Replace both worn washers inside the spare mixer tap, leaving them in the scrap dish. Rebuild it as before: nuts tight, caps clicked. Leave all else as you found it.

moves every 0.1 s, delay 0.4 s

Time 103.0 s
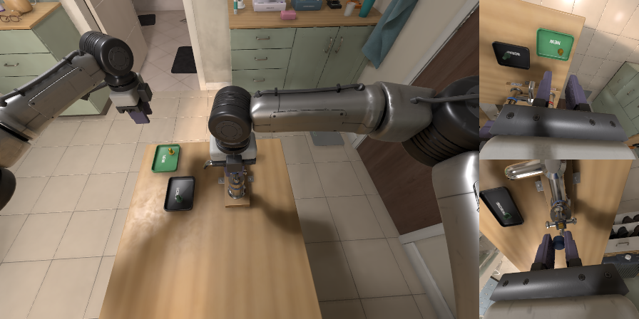C557 R495601312500600500600500507020e575546296 L428594352500600500493500600026e393558278

R500503499
R500507499
R501509500
R501507500
R500505500
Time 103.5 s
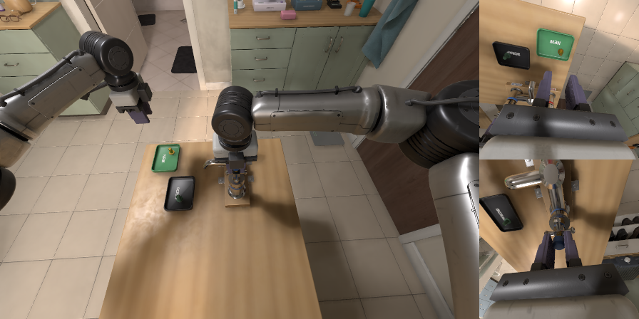C557 R495602314500600500600500507020e574546296 L428594352500600500493500600026e393558278

R500503500500500499510
R500502500500500499505
hold
hold
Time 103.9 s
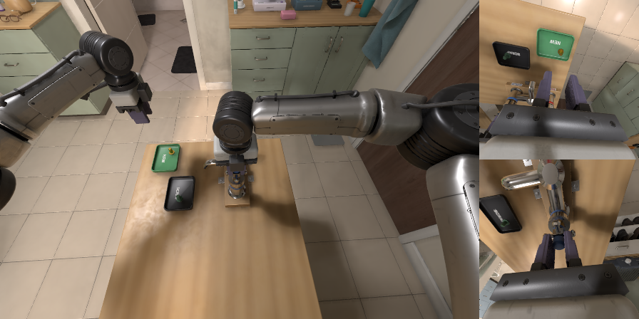C557 R495605314500600500600500507020e575548296 L428594352500600500493500600026e393558278

hold
hold
R500498500
R500493500
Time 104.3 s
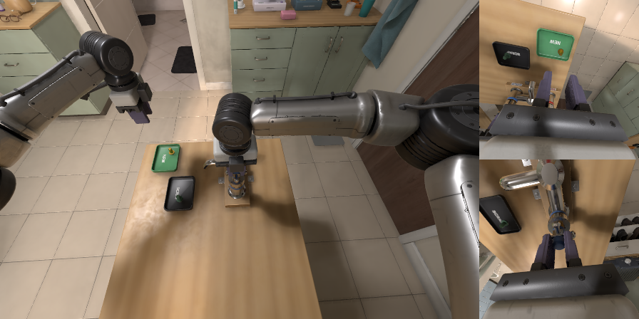C557 R495606314501600500600499507025e574548296 L428594352500600500493500600026e393558278

R500487500
R500486500
R500489500
hold
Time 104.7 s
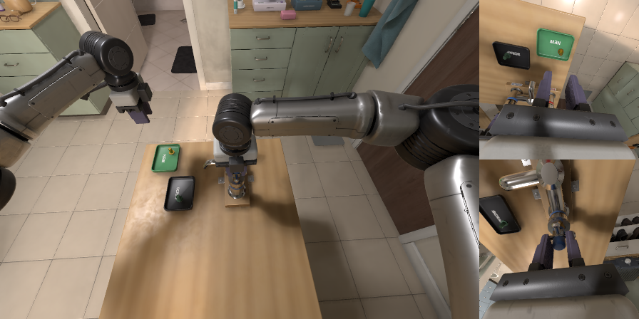C557 R495605314501600500600499507025e574548296 L428594352500600500493500600026e393558278

hold
R500500500
R500500500500500500475
hold
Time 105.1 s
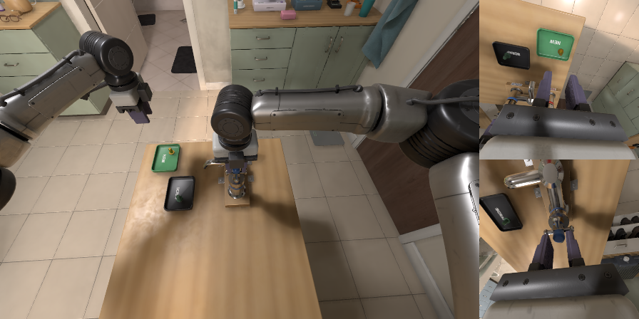C557 R495600314501600500600499507025e574546296 L428594352500600500493500600026e393558278

hold
hold
hold
hold
R500502500
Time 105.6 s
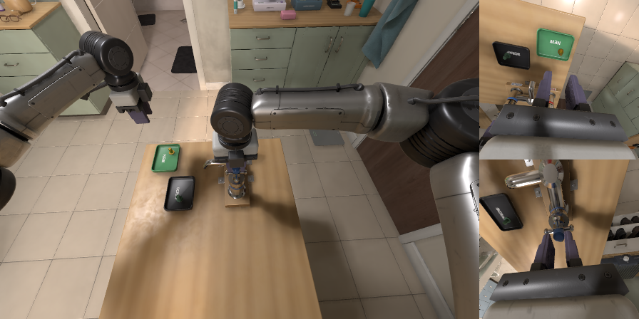C557 R495600314501600500600499507011e574546296 L428594352500600500493500600026e393558278

R500506500
R500509500
R500510499
R500511498
